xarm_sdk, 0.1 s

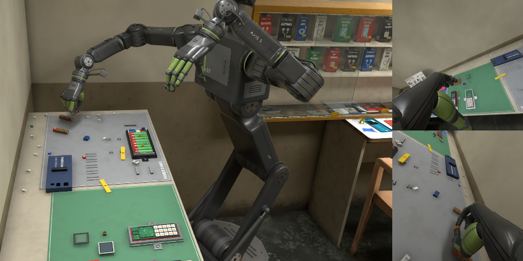R 519 -379 54, 0 -1 -100, 79 61 0, 0, tips 18 36 106, 20 55 108, 7 44 63, -10 43 56, -22 42 51. L 446 309 412, 0 0 -100, -100 0 0, 96, tips 15 12 123, 21 -106 124, 4 -106 125, -13 -107 122, -28 -104 102. Base. Camera 1136 1319 840, -54 -73 -43, -82 56 7
right.set_servo_cartesian([519.4, -379.4, 53.7, -179.7, 0.7, 127.7])
right.set_gripper_position(0)
right.move_thumb(17.8, 35.9, 106.2)
right.move_index(19.6, 55.0, 108.3)
right.move_middle(6.7, 44.5, 62.8)
right.move_ring(-9.9, 43.2, 55.7)
right.move_little(-21.8, 41.7, 50.8)
left.set_servo_cartesian([445.8, 309.5, 412.1, 179.9, -0.1, -90.0])
left.set_gripper_position(850)
left.move_thumb(15.1, 12.0, 123.1)
left.move_index(21.1, -105.7, 124.2)
left.move_middle(4.0, -106.2, 125.3)
left.move_ring(-12.5, -106.9, 121.5)
left.move_little(-28.1, -104.4, 102.2)
base.move(0.0, 0.0, 0.0)

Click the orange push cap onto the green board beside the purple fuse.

right.set_servo_cartesian([482.9, -343.7, 52.7, -179.8, 0.1, 149.0])
right.set_gripper_position(4)
right.move_thumb(18.3, 41.0, 103.3)
right.move_index(20.2, 49.4, 105.2)
right.move_middle(6.7, 44.5, 62.7)
right.move_ring(-10.0, 43.4, 55.6)
right.move_little(-21.1, 40.8, 51.5)
left.set_servo_cartesian([445.9, 309.6, 412.0, 179.9, -0.2, -90.0])
base.move(0.1, 0.2, 0.0)
